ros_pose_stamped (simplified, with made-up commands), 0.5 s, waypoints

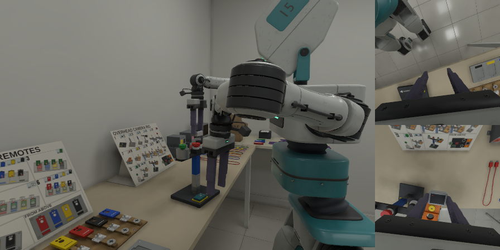R 461 -304 260, 1 0 -100, -40 -92 0, 57. L 348 137 149, 5 -3 -100, 45 89 -1, 63. Base. Camera 333 819 429, 16 -98 -12, -99 -16 0
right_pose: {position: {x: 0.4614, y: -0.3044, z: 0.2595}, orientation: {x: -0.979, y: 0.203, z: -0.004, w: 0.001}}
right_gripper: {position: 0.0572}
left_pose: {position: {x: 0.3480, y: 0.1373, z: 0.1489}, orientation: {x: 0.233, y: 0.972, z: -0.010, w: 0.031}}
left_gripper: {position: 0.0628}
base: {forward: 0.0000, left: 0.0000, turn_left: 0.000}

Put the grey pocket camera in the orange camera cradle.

right_pose: {position: {x: 0.3735, y: -0.2499, z: 0.2608}, orientation: {x: -0.972, y: 0.234, z: -0.001, w: 0.003}}
right_gripper: {position: 0.0473}
left_pose: {position: {x: 0.3203, y: 0.2163, z: 0.1752}, orientation: {x: 0.233, y: 0.972, z: 0.001, w: -0.001}}
base: {forward: 0.0002, left: -0.0002, turn_left: 0.000}
